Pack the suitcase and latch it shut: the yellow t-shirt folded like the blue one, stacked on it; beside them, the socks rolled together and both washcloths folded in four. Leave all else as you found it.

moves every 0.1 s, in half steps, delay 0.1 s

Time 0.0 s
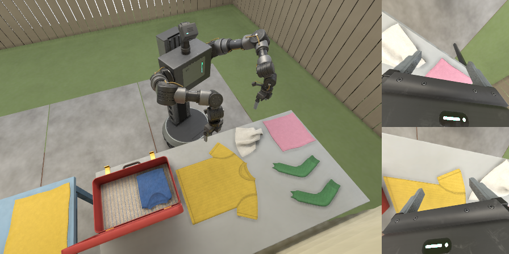C555 R530748408500600500574500567110e470667417 L618751472500600500574500567110e609670533

hold
R500496500 L500496500
R500490500e500490500 L500490500e500490500
R500478500e500478500 L500478500e500478500
R500466500e500466500 L500466500e502466500
R498458502e500458500 L500458502e500458500
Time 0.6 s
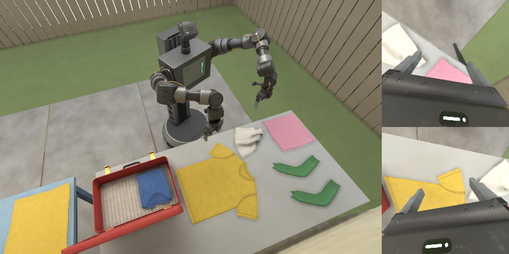C555 R530745408500600500574500567110e470663418 L618748472500600500574500567110e608666533

R500448502e500452502 L500448502e498452500
R500444500e499450504 L500444500e496450501
R500448500e500452502 L500448500e498452500
R500454500e500456500 L500454500e500454500
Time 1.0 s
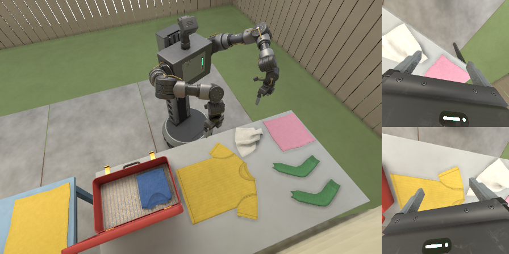C555 R530736408500600500574500567110e470656418 L618739472500600500574500567110e608658533

R500458500e500456498 L500458500e500456500
R500456500e500454500 L500456500e500456500
R500454500e500454500 L500454500e500456500
R500456502e500456500 L500456500e500456500
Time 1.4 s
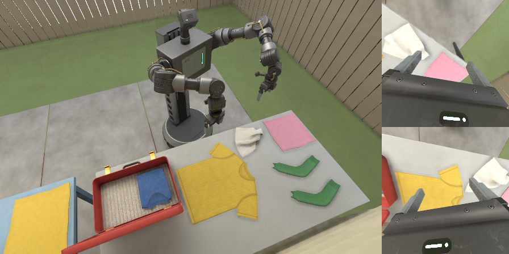C555 R530727408500600500574500567110e470646418 L618730472500600500574500567110e608649533

R500454502e500456500 L500454500e500454500
R500454500e500456500 L498454502e500454500
R500456498e500456500 L498456500e500456500
R500458500e500456500 L500456500e500456500
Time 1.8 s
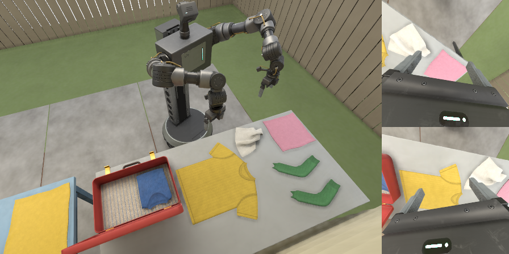C555 R530716408500600500574500567110e470635418 L618719472500600500574500567110e608638533

R500456502e500456500 L500456500e500456500
R500456500e500456500 L500456500e500456500
R500456500e500456500 L500458502e502458500
R500456500e500456500 L500456500e502458500
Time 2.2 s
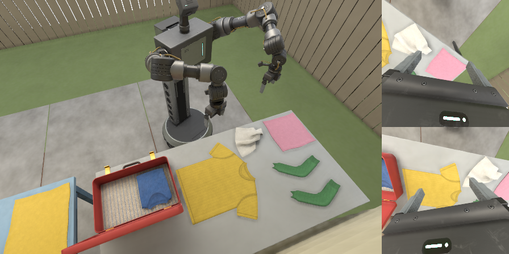C555 R530709408500600500574500567110e470628418 L618711472500600500574500567110e608631533

R500454500e500456500 L500454500e500454500
R500456500e500456500 L500456500e500454500
R500456500e500456500 L500456502e500454500
R500462502e500458498 L500462500e502460500
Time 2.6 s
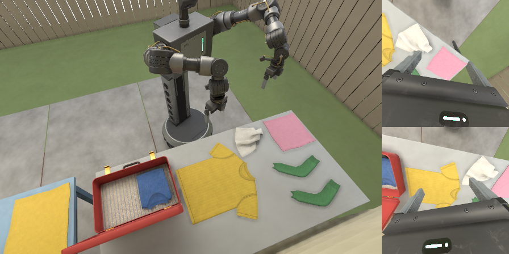C555 R530699408500600500574500567110e470617418 L618701472500600500574500567110e608620533

R500470502e499464496 L500468500e504464499
R498482500e499476496 L500480500e504476499
hold
R500498500
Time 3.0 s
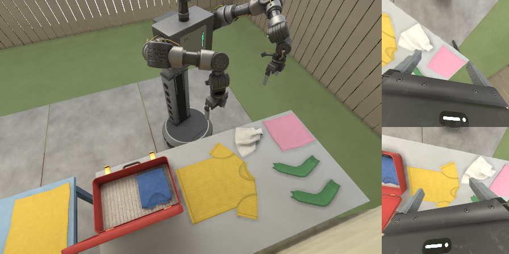C555 R530693408500600500574500567110e470612417 L618696472500600500574500567110e609615533

hold
hold
hold
B500500499
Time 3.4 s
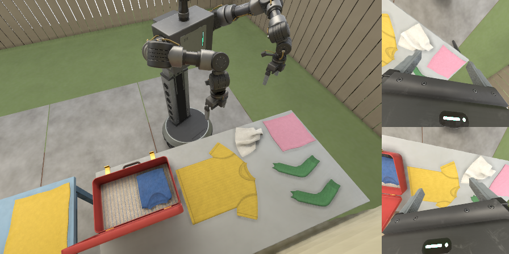C555 R530693408500600500574500567110e470612417 L618696472500600500574500567110e609615533

B500500493
B500500482
B500500468
R494500497 L494498497 B500500456
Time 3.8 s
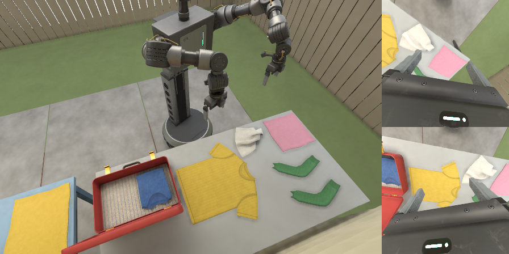C555 R526693407500600500576500565110e464612418 L616696468500600500576500565110e608615527

R493500497 B500500445
L494498497 B500500437
R496498499 B500500429
R498498502 L498500500 B500500424
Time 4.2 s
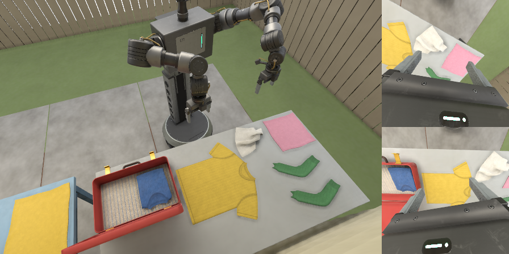C555 R501693401500600500586500551110e440612423 L599696446500600500586500551110e601615505

B500500421
B500500420
B500500420
B500500423
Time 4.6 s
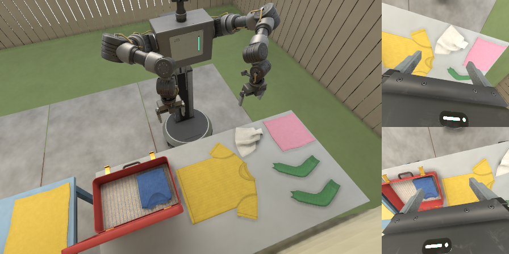C555 R465693401500600500595500530110e411612437 L572696422500600500595500530110e586615479

B500500429
B500500437
B500500445
L504500501 B500500455
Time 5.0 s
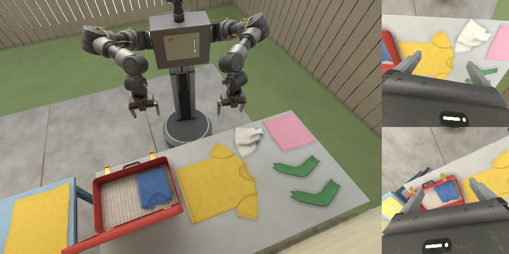C555 R438693406500600500599500513110e394612449 L546696408500600500599500513110e574615464

L504500501 B500500467
R504500499 B500500480
L506500501 B501500492
R506498499 B507500499
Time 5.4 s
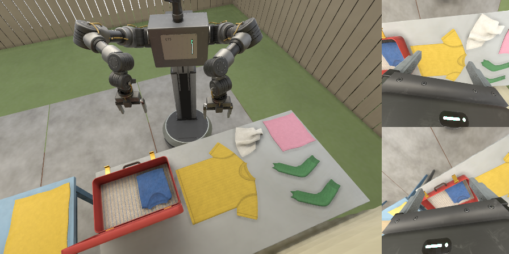C555 R423693412500600500600500502110e384612458 L531696402500600500600500502110e564615454

B519500501
L503502496 B532500501
B544500501
R498508487 B552500500
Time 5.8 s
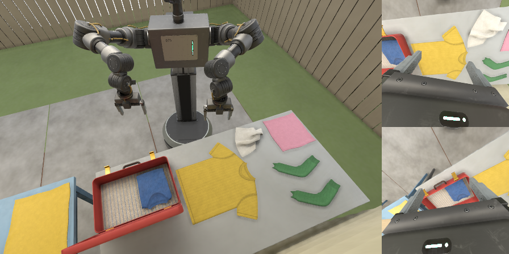C555 R424692403500600499600500502110e385612446 L532695394500600499600500502110e565615443

B559500500
B562500500
B561500500
B558500500
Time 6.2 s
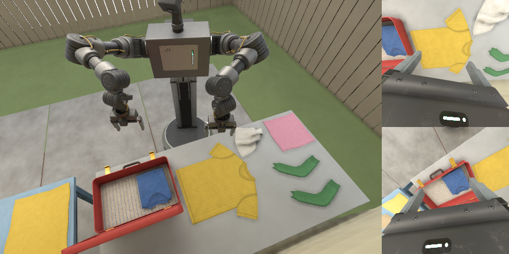C555 R424693377500600500600500502110e385612421 L532696368500600500600500502110e566615417

B553500500
B544500500
B533500500
B520500501
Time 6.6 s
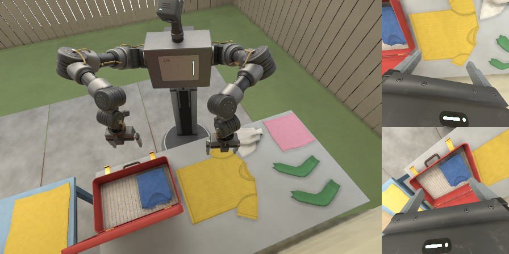C555 R425694358500600501600500502110e385612406 L533696349500600500600500502110e566615402

B508500503
B501500513
B499500529
R504498501 L504498503 B499500547
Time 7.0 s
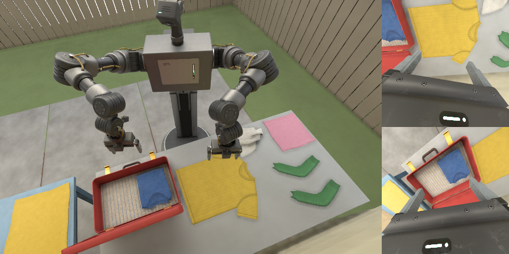C555 R426693353500600500600500503110e387612399 L535696345500600500600500503110e567615398

B500500559
R509502496 L509504496 B500500566
B500500565
R501498504 L501498504 B500500557
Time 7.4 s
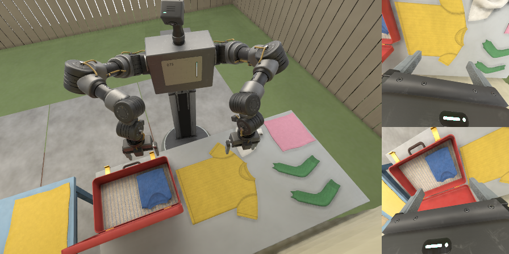C555 R454693344500600500598500522110e409612381 L562696356500600500598500522110e586615417

B500500544
R494500501 L494496501 B500500527
R493502497 L493500497
R493502497 L493500495
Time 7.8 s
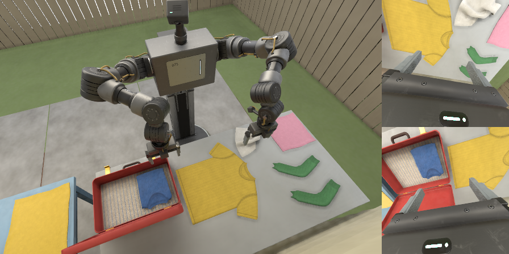C555 R471693343500600500595500532110e419612375 L577696367500600500595500532110e592615426

hold
hold
hold
hold
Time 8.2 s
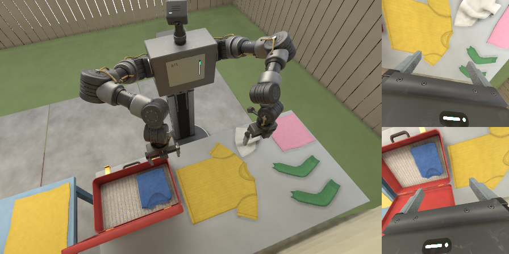C555 R470693342500600500595500532110e419612375 L576696366500600500595500532110e592615426

hold
hold
hold
hold
